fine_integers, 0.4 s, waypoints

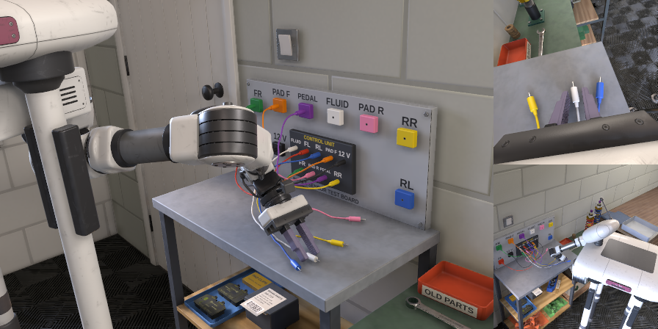R 516 -374 16, -25 -66 -71, -94 34 1, 24. Camera -343 -784 572, 79 51 -34, 52 -85 -7
51552,-37417,1566,13976,-19953,5677,2403

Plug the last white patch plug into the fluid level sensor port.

51571,-37411,1266,13822,-20059,5596,5
